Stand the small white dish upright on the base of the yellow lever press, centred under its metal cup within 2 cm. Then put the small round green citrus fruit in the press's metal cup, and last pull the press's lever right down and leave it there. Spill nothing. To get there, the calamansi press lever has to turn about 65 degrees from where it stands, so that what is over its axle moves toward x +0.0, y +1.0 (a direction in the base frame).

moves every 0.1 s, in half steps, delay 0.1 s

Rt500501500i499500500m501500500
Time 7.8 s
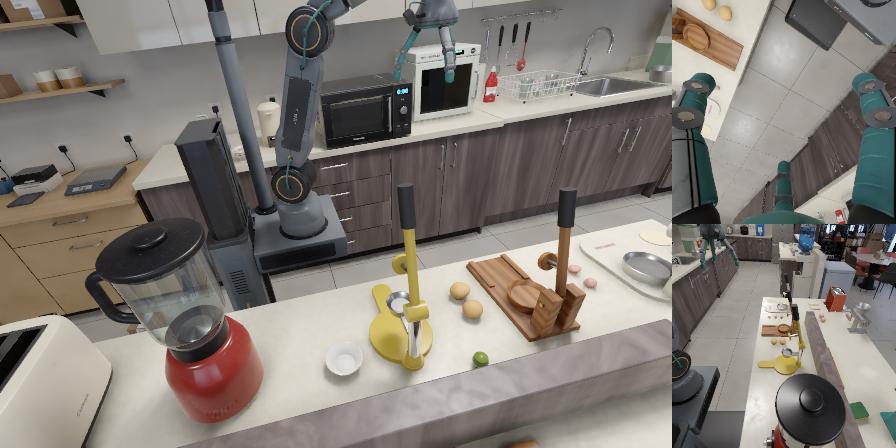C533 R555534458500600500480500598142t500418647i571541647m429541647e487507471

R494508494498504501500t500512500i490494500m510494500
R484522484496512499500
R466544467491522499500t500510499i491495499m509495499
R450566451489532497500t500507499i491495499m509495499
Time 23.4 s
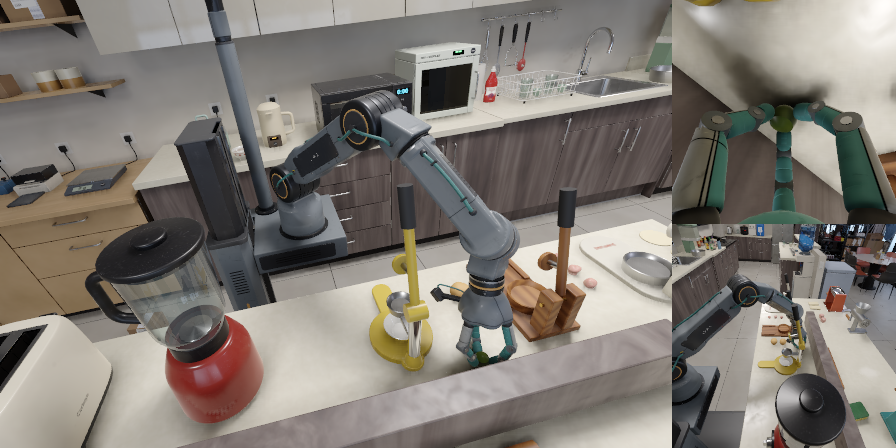C533 R560649350498596473589514543024t500480646i517510646m482510646e516546416

R497452505
R490428516498500501500
R480422534496500499500
R463428561494498500500
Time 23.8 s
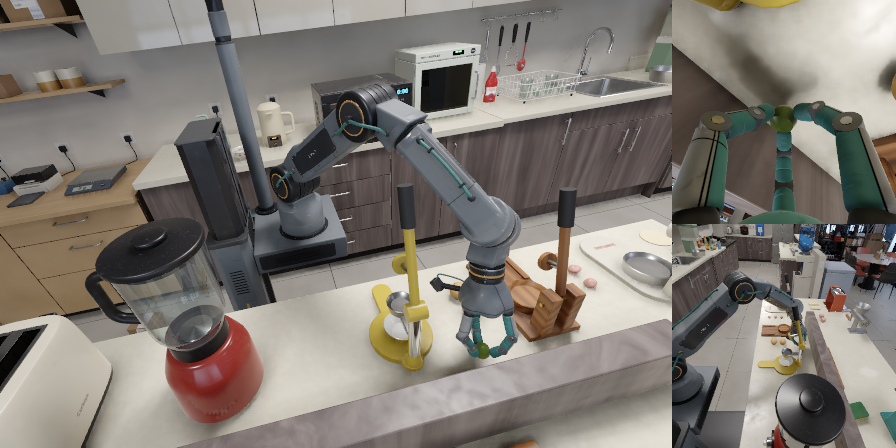C533 R559641351498596472589514543024t500480646i517510646m482510646e514543418

R449438582494498500500
R439446596492496501500
R436448599492496501500
R434450600490496501500
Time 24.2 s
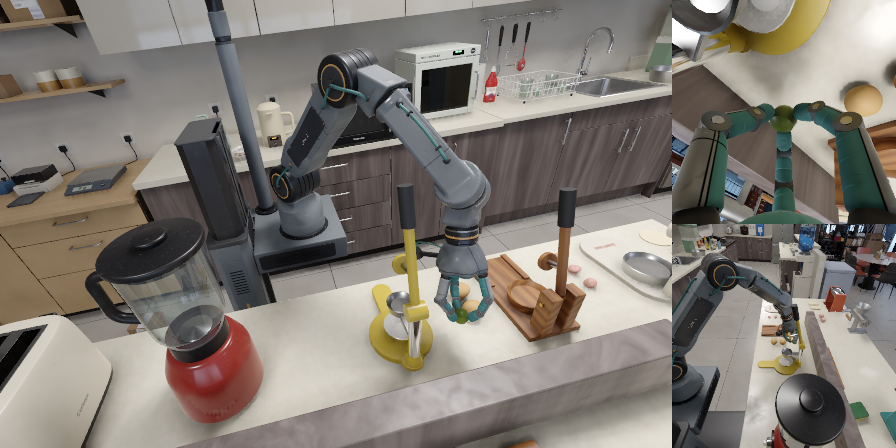C533 R549629367499594467588516544024t500480646i517510646m482510646e503524433

R431450592490498501500
R418448571485496501500
R407448543484494501500
R403456507480492502500
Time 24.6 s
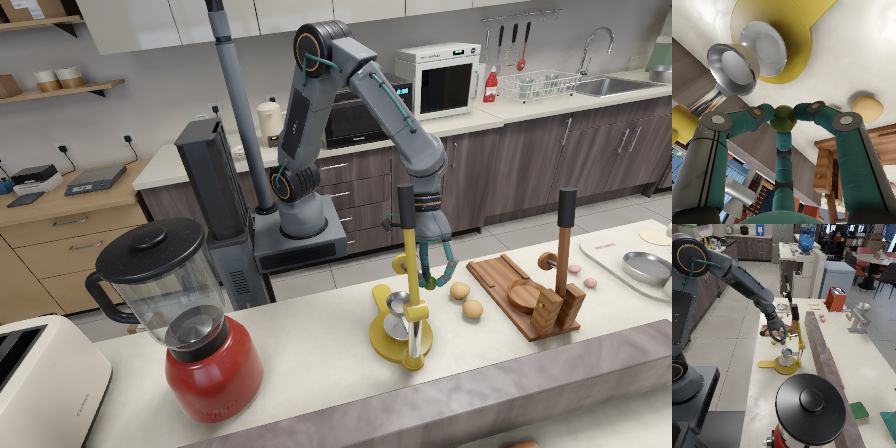C533 R537621379500592460587519545024t500480646i517510646m482510646e494515444

R413468478482494502500
R440488465485496501500
R469506464492498501500
R490518470
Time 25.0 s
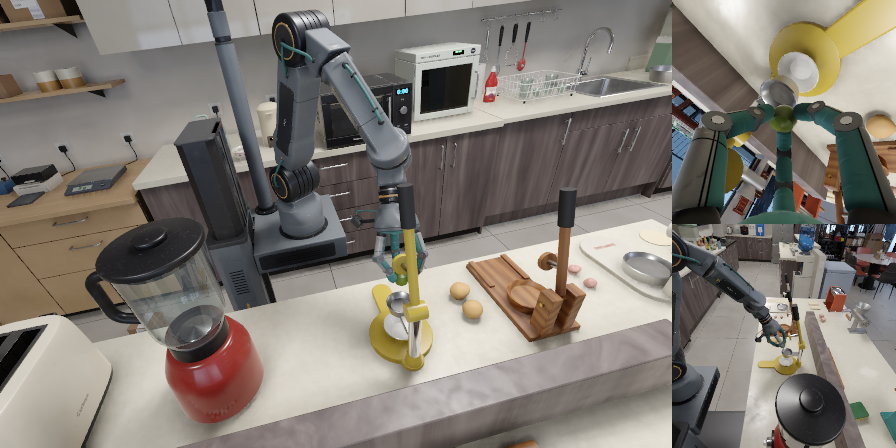C533 R523616376502587451586524546024t500480646i517510646m482510646e483509451

R499524473
R501526477
R501524479498500501500
R502516487
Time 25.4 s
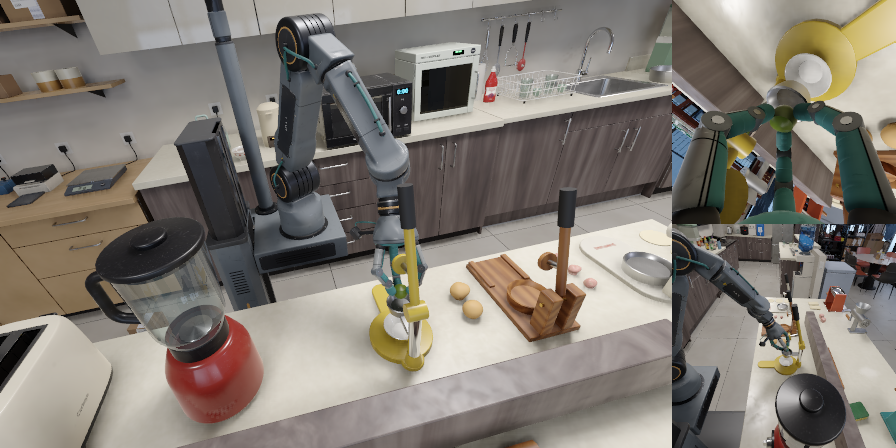C533 R523620371501587450585525546024t500480646i517510646m482510646e485511446

hold
hold
hold
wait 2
R502500499
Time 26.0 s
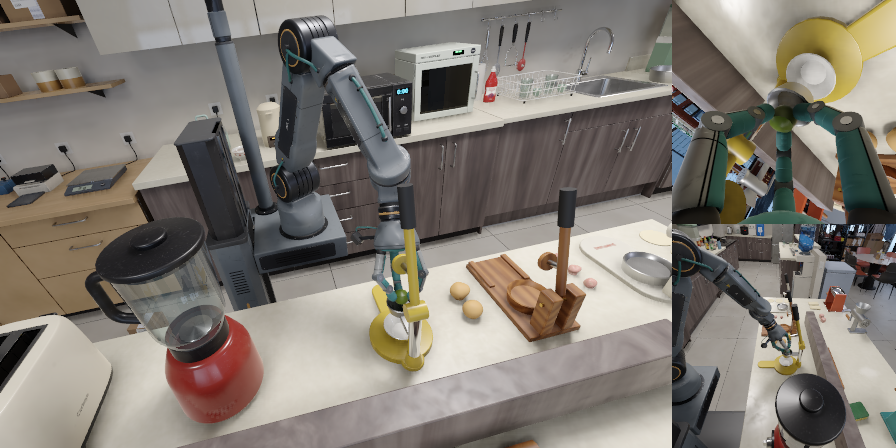C533 R523622370501586449585525545024t500480646i517510646m482510646e486512444

hold
hold
Rt500504498i495497498m506497497
Rt500501500i500501500m500500501
Rt500498500i502501500m498501500
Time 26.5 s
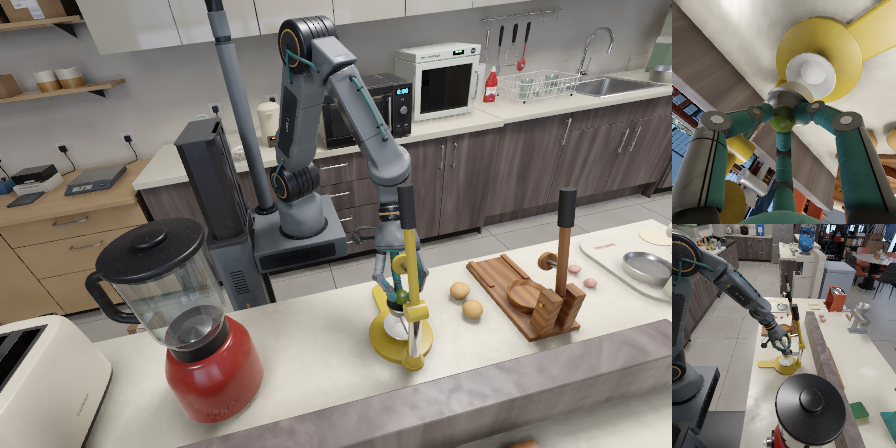C533 R523622370501586449585525546025t500479646i518509646m482510647e487512444

Rt500496500i504503500m497502500
R500500500m497502499
hold
Ri504503502
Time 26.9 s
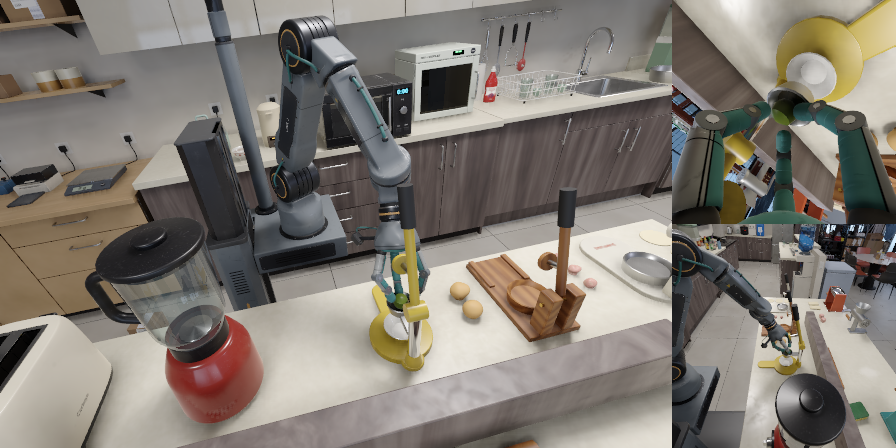C533 R523622370501586449585525545031t500475646i518510645m478512646e487512444

Ri505503502
R499494504i506504502
R500484513
R499470528i506504502
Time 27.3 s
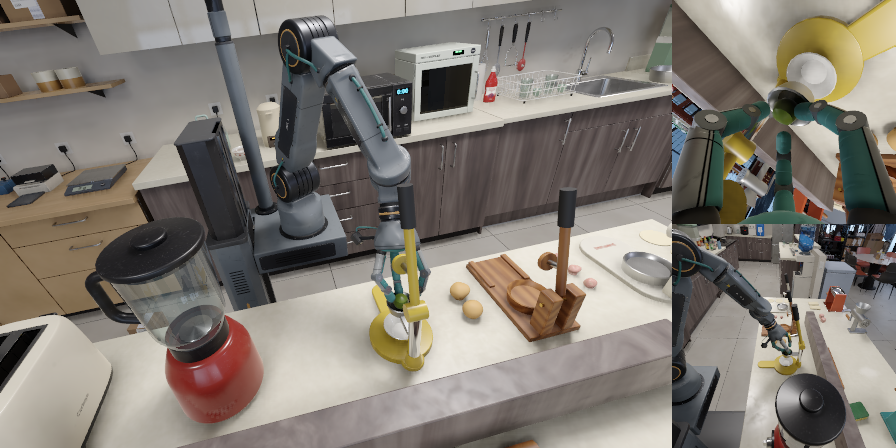C533 R523621371501586449585525546034t500475646i521512646m478513646e486511445

R496456546
R494452552t500499500i501500500m499501500
R492456553i499500500
R494470540
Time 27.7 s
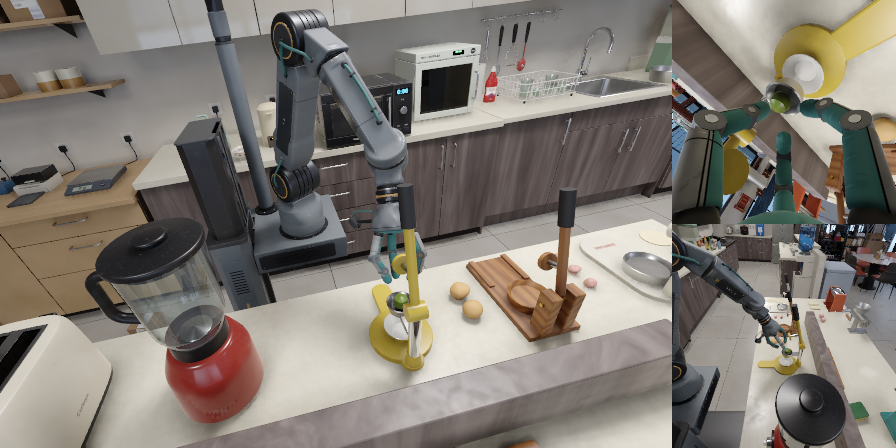C533 R522614379501586449585526545037t500474646i524514647m477513646e481508454

R497482522t500499501
hold
hold
hold
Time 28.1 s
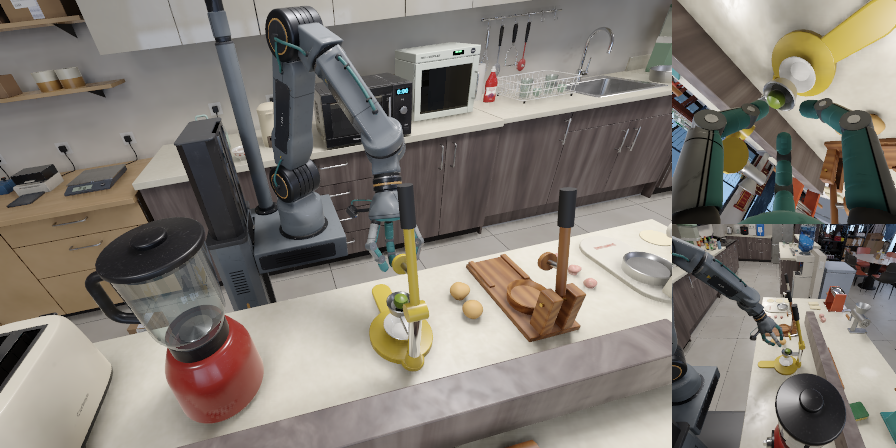C533 R522611382501586449585526546038t500473647i523514647m477513646e479507456

R514486504501508502500t500494500i505503500m495503501
R531470511500516506500t500482500i515509500m485509501
R552450519497526511500t500482499i516509500m484509500
R565436525497534516500
R569428526495538516500t500496500
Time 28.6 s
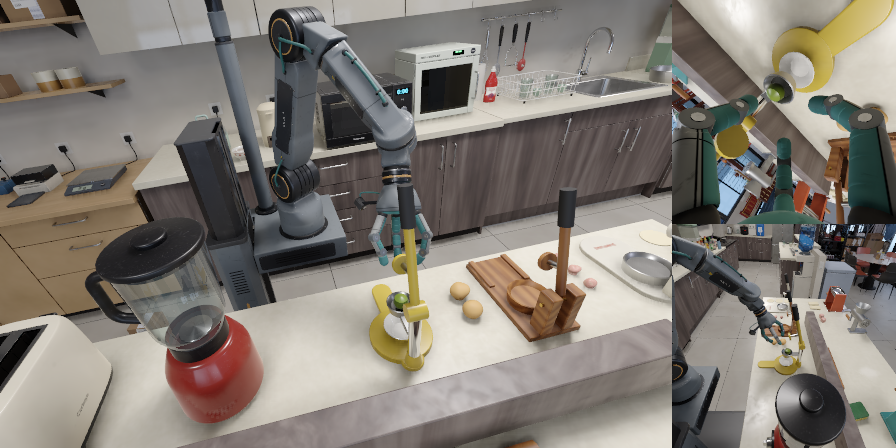C533 R526607383494586449588528538065t500458647i535520647m465520647e482507457

R567426524495542516500i502501500
R556424517493542517500
R547422510492544520500
R534420499490544520500
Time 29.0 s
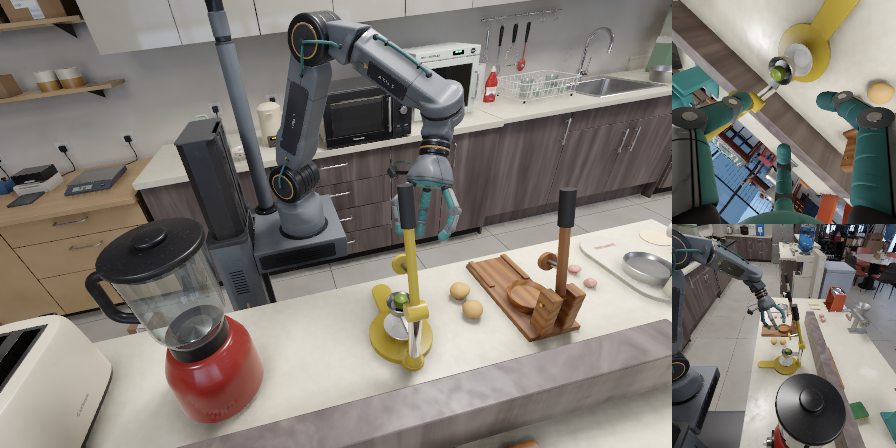C533 R538592387471582451591540512076t500454647i540523647m460523646e495512455

R522418491486546521500
R508418480484546522500
R497418472480546523500
R480418458479546526500
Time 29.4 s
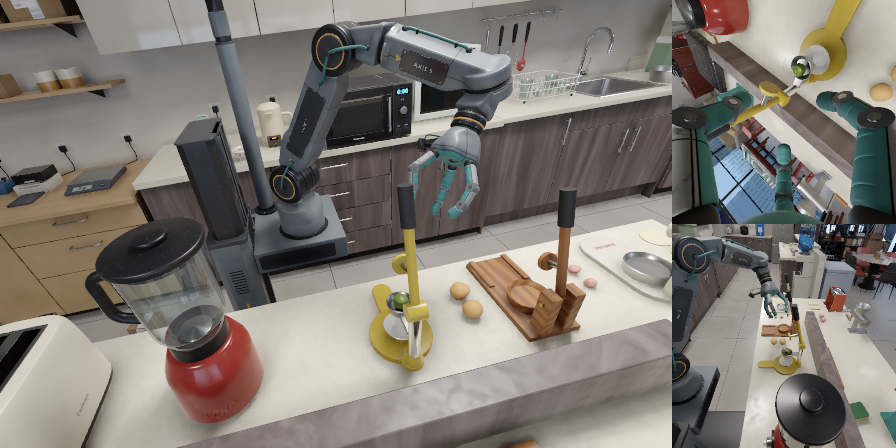C533 R541579386451575455586550488076t500454647i540523647m460523646e504517451

R464420449477546526500
R449426441477544525500
R439436436477540525500
R419466432480534521500
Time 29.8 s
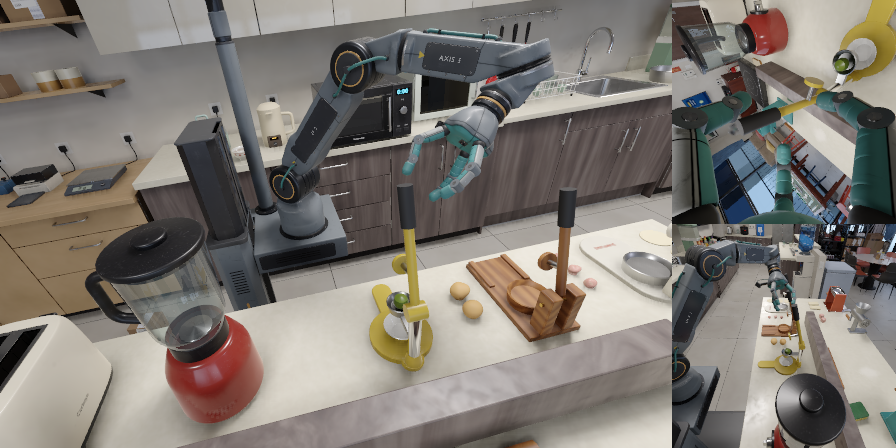C533 R535564377428559464569558457076t500454647i540523647m460523646e514527441

R404498433483526518500
R399532443489516512500
R410550458
R429554475
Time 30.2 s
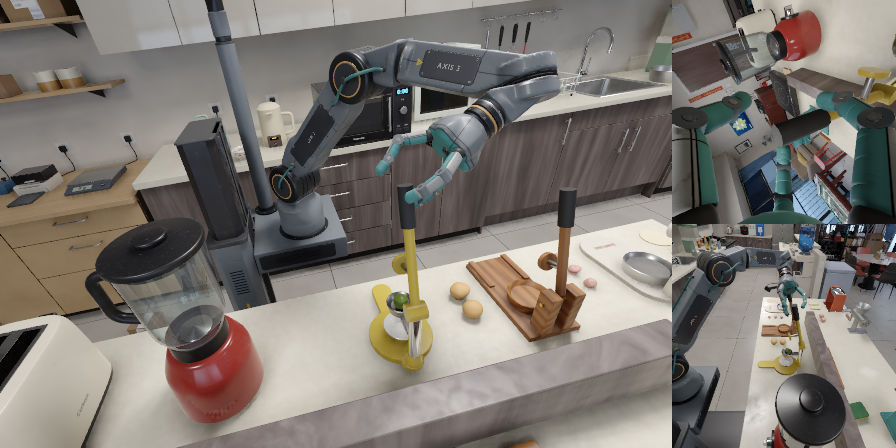C533 R519564367418549471556560442076t500454647i540523647m460523646e509526435

R447546486
R468528494
hold
hold
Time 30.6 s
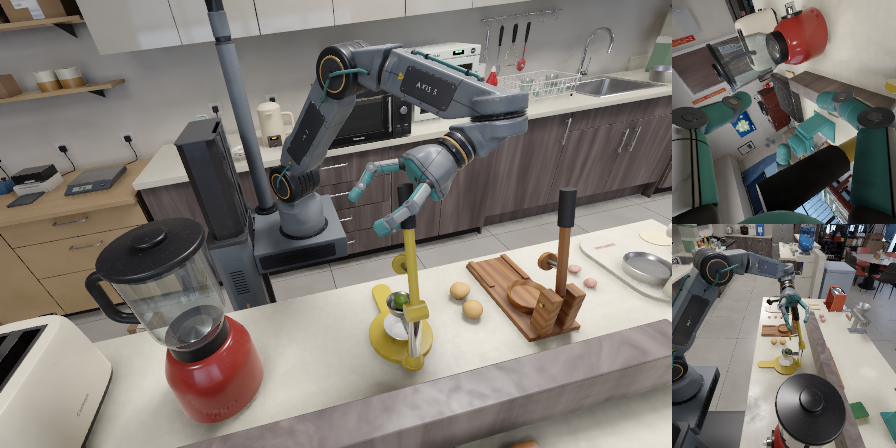C533 R510571364417548471555560442076t500454647i540523647m460523646e505524434

hold
R496504518493506498500t500506500i495497500m505497500
R492512534484514497500t500512500i490494500m510494500
R489524556473524494500t500512500i490494500m510494500
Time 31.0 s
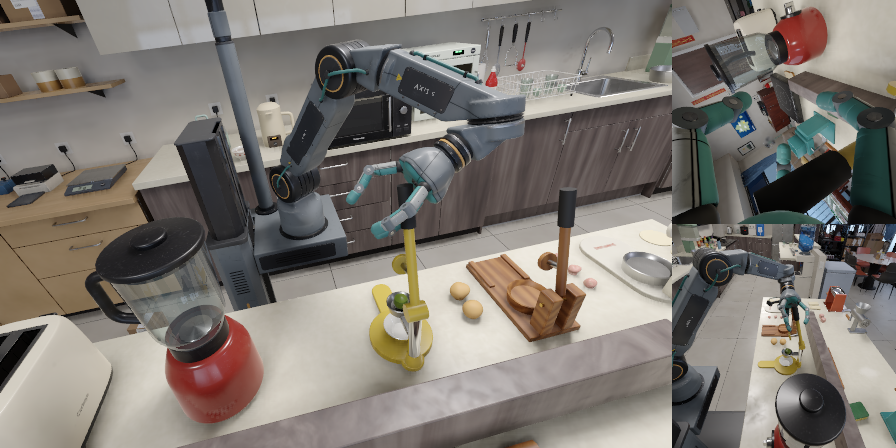C533 R509572365417548471555558440070t500458647i537522647m462522646e505523435

R489532569465532490500t500513500i489494500
R488540573462536487500t500505500m501500500
R491546575461538485500t500506497i492495497m509495497
R492552572463538483500t500520492i476486488m527485489
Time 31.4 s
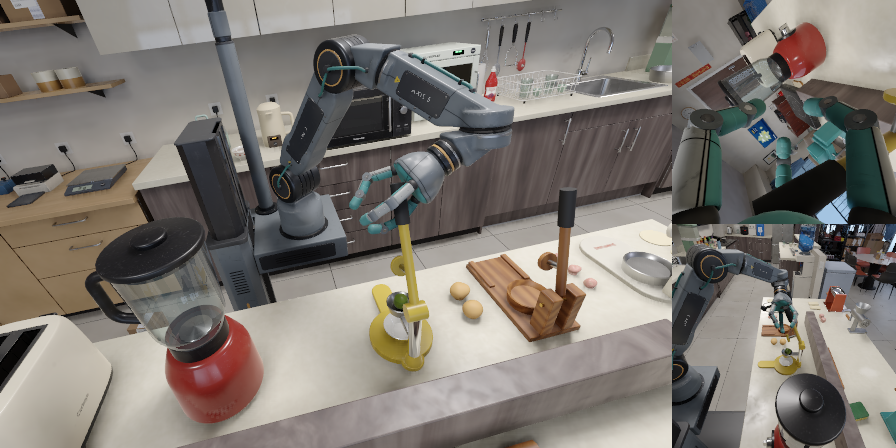C533 R508578377415547477544540420047t500471647i526515647m470517646e504521439

R493556568464538480500t500530485i466480477m537478478
R496562564465536476500t500527486i470483478m532482478
R499568559464536474500t500485508i516510511m485509510
R501572554465534470500
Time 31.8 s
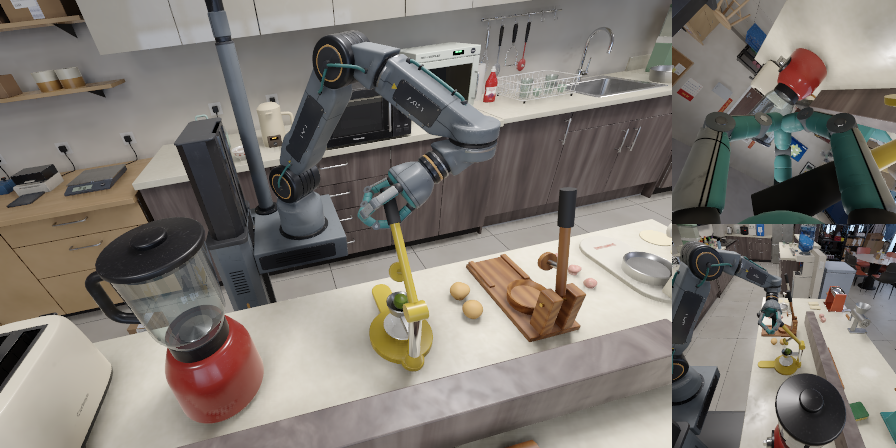C533 R507587388416552484530519407000t500492638i505502635m494502636e504520441

R503576547466532467500t500485506i516510509
R505576540468528466500
R505572534471526470500t500499500
R506566525474520473500
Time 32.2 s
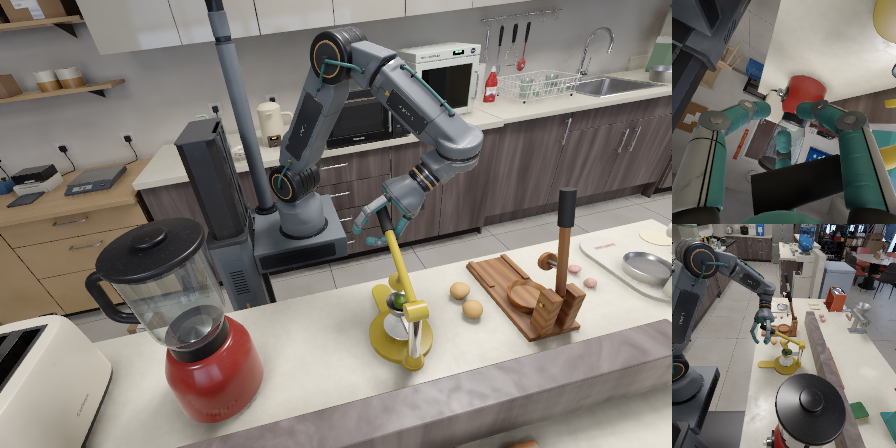C533 R507601396424563487513495401033t500476647i521512646m479512647e502518444

R504558518477516476500
R504552511477510480500
R503546508477506487500
R501546504476502491500
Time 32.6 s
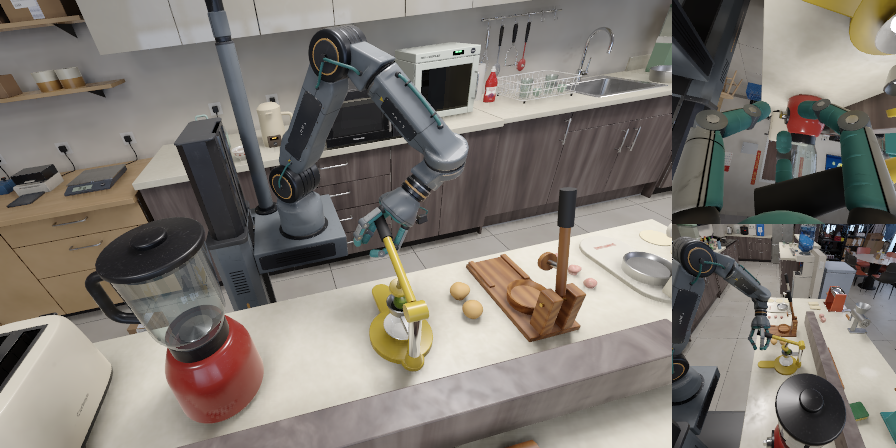C533 R508612400432572484500479402034t500475646i522513646m478513647e502517446

R501550502477500493500
R499556503473498496500m503497499
R500560500472498499500
R499562498473500501500m505496499
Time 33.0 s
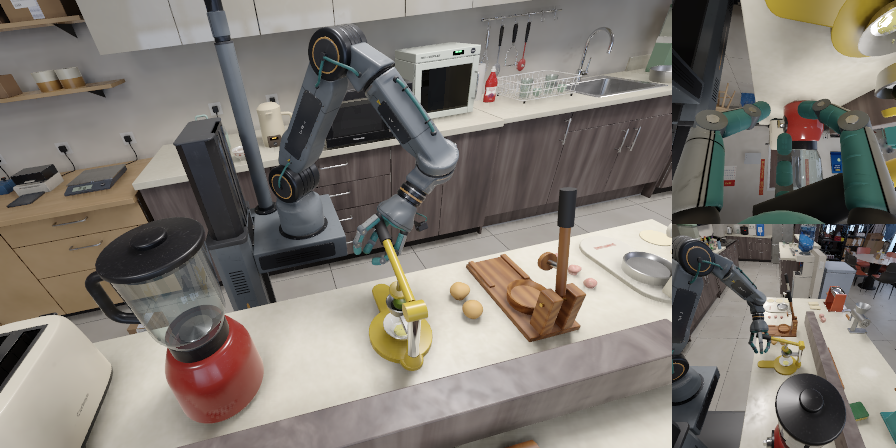C533 R509618400438574475497466406037t500475646i522513646m475515647e502517447

R499556498475500502500
R499546498481500506500m505496499
R504500499500500500500t500499500i501500500
R504496499
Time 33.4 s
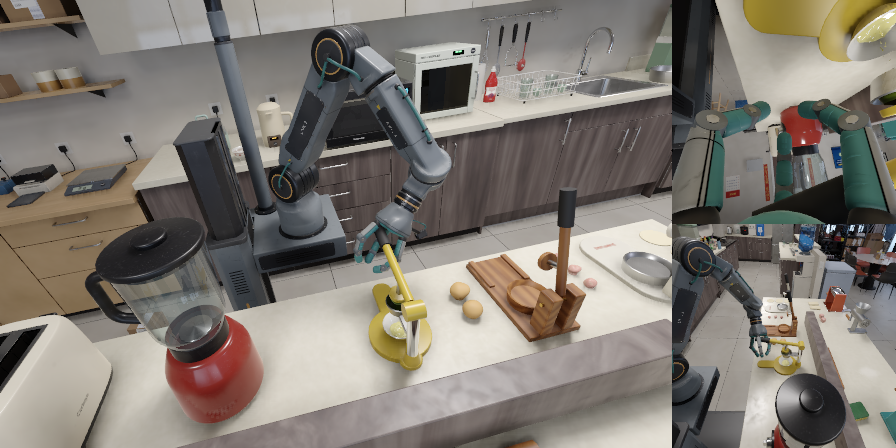C533 R509624399441574468494457410036t500475646i522513646m477514647e503518447

hold
hold
R500500500
hold
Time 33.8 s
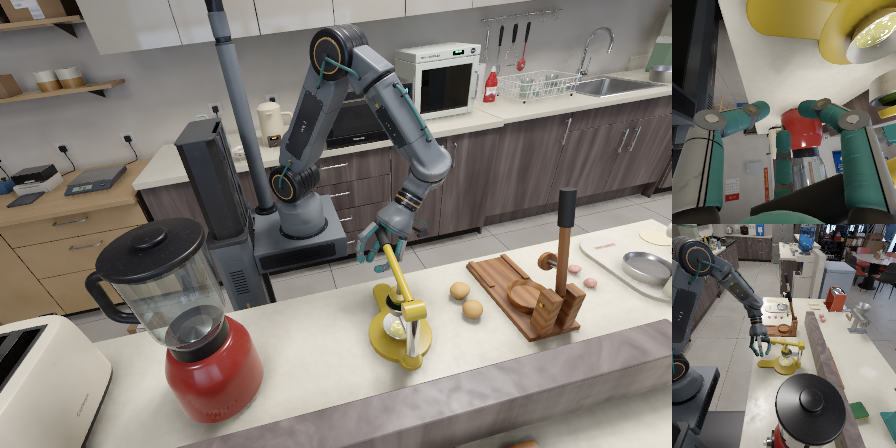C533 R510623399442576470494459409034t500474646i523513646m479511646e503517447

R500500500m500500501
R499498498
R497496499m499501500
hold
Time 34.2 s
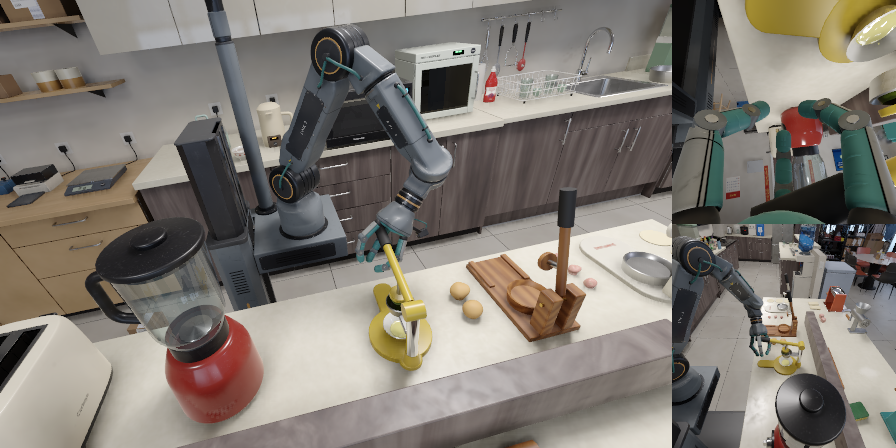C533 R510623399441575469494458409034t500474646i523513646m479512647e503517447

hold
hold
Rm500501500
R501496502t500490500i508505500m490506500
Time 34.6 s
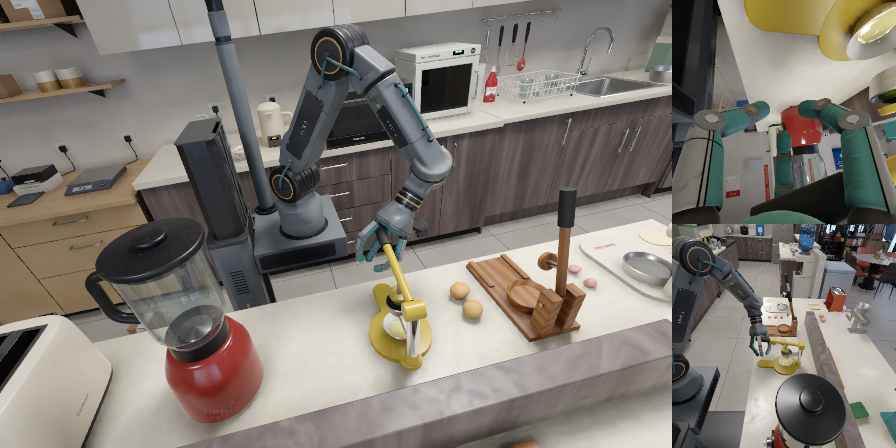C533 R510623399441575469494458409035t500474646i523513646m478512646e503517447

R500484506t500478500i518511500m477513499
R506468511t500472500i524514500m467519498
R516454518498500501500m476514498
R530442522m492505500
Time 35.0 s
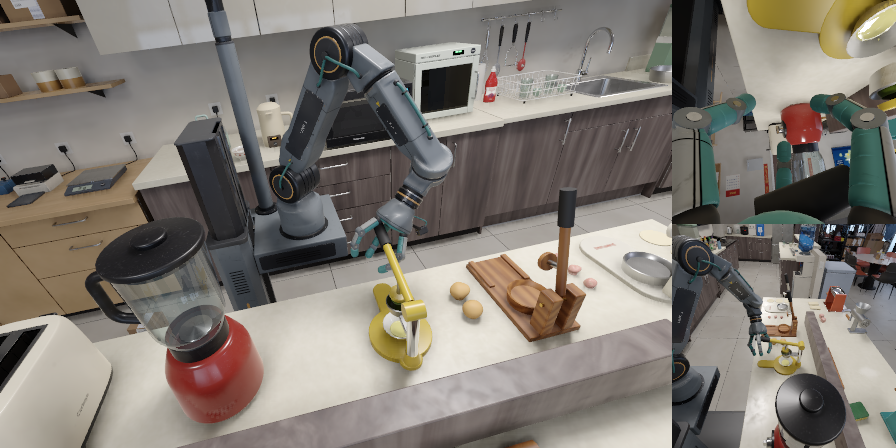C533 R510619400441574469495458410086t500449647i542524647m453527646e501516450

R542434526m502499501
R554428529i502501500
R559422533
R559422533m501499500
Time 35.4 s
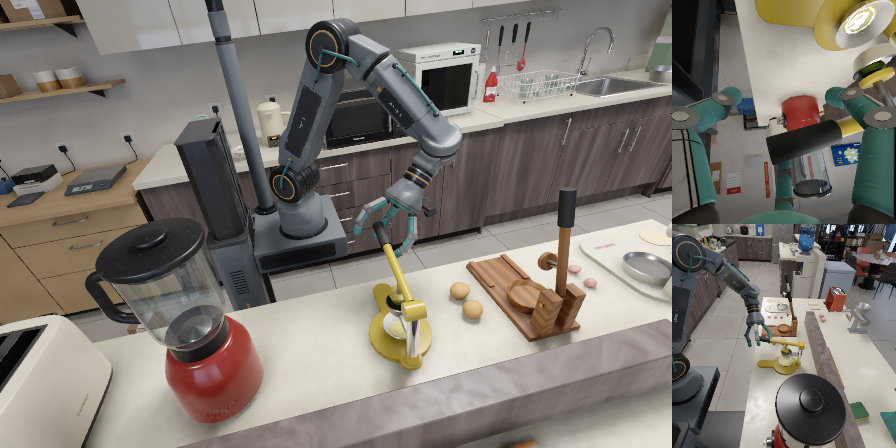C533 R518608405441574468495457410096t500444646i548528647m451529646e500514455

R551432527
R536452520
R520474510
hold
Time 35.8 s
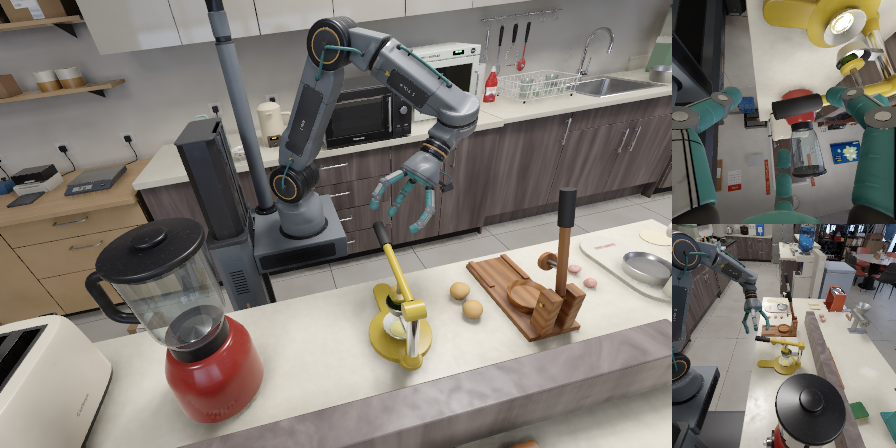C533 R526597409441574468495457410096t500444646i548528647m451528646e500513458

hold
R498500501
hold
hold
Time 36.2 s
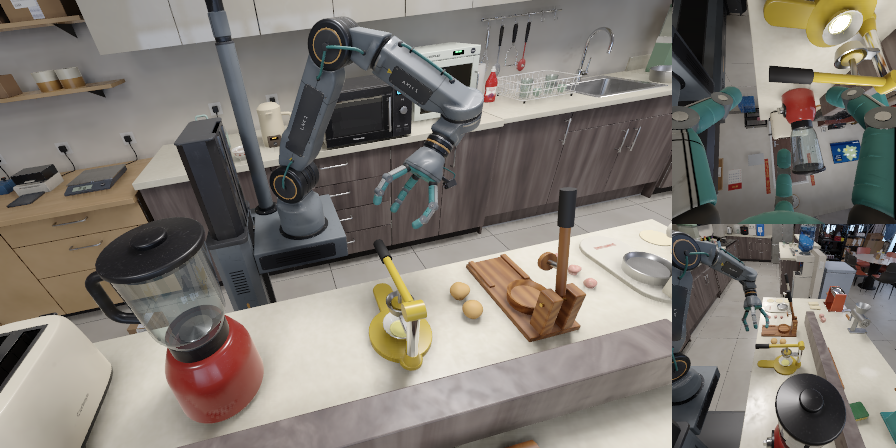C533 R527596409440574469495457410096t500444646i548528647m451528646e501513458

hold
hold
hold
hold
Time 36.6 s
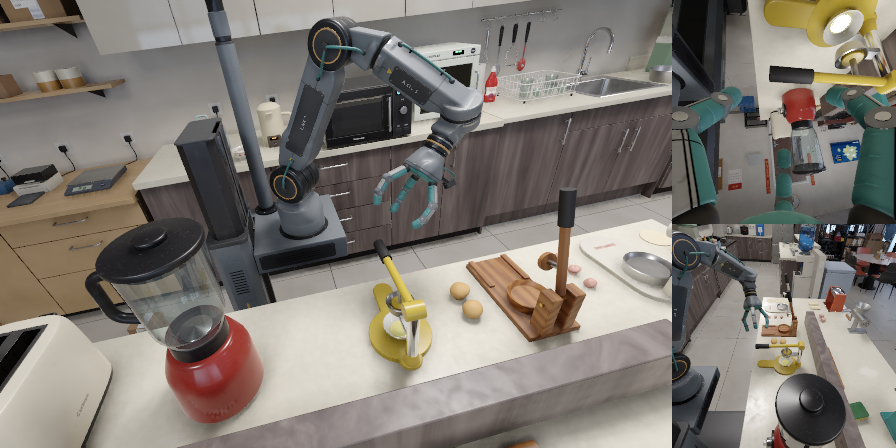C533 R527596409440574469495457410096t500444646i548528647m451528646e501513458

hold
hold
hold
hold
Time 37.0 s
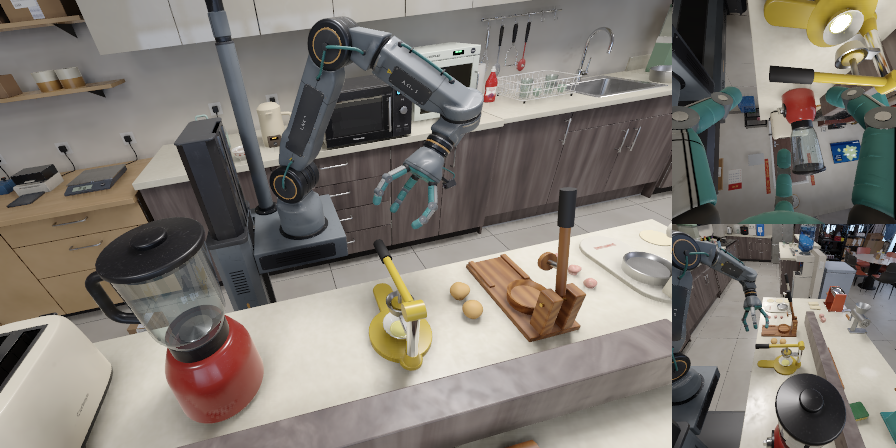C533 R527596409440574469495457410096t500444646i548528647m451528646e501513458

hold
hold
hold
hold
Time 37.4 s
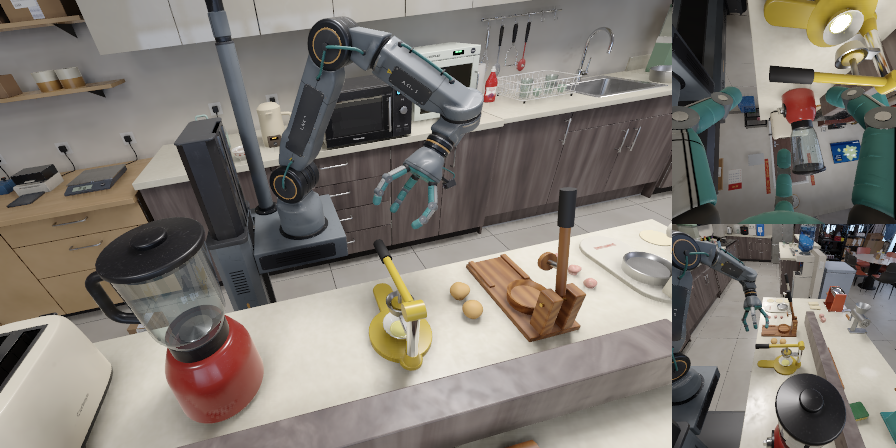C533 R527596409440574469495457410096t500444646i548528647m451528646e501513458

hold
hold
hold
hold
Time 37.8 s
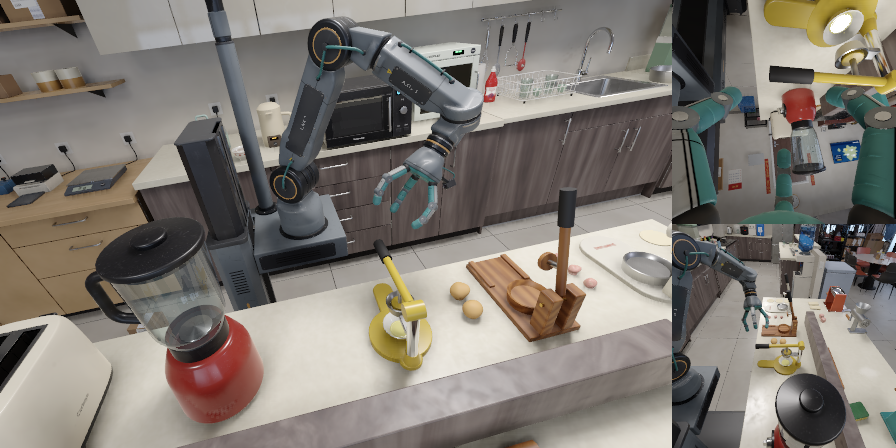C533 R527596409440574469495457410096t500444646i548528647m451528646e501513458

done
